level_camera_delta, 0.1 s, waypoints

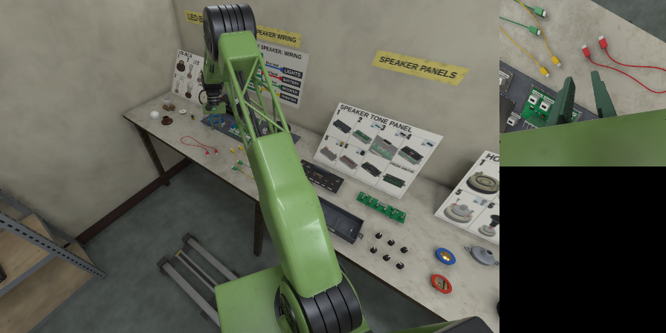R -174 676 882, 4 92 -40, -100 0 -9, 29. Base. Camera 785, 0 74 68, 100 0 0

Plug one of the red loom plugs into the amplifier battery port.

R490525480472481495501 B500500500
